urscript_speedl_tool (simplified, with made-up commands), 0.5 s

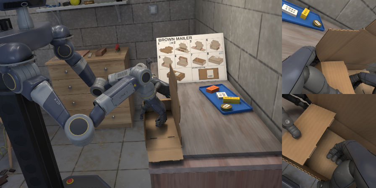R -3 525 887, -39 91 16, 92 38 6, 57, tips 16 6 124, 21 78 124, 4 78 122, -12 76 120, -28 79 109. L 68 481 988, -8 38 -92, -98 -19 1, 87, tips 18 7 124, 21 -94 126, 4 -97 125, -12 -99 121, -27 -98 106. Base. Camera 1390, -4 41 91, 100 9 0

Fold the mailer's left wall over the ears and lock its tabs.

right: speedl(in_tool([0.000, 0.000, 0.000, 0.00, 0.00, 0.00]), a=5)
right: rq_move(103)
right: set_thumb([0.000, 0.000, 0.000])
right: set_index([0.000, 0.000, 0.000])
right: set_middle([0.000, 0.000, 0.000])
right: set_ring([0.000, 0.000, 0.000])
right: set_little([0.000, 0.000, 0.000])
left: speedl(in_tool([-0.019, 0.005, -0.001, 0.26, -0.04, -0.09]), a=5)
left: rq_move(76)
left: set_thumb([0.000, -0.002, -0.002])
left: set_index([0.000, 0.007, 0.000])
left: set_middle([0.000, 0.003, 0.000])
left: set_ring([0.000, 0.014, -0.001])
left: set_little([0.001, 0.015, 0.005])
set_base([0.000, 0.000, 0.000])
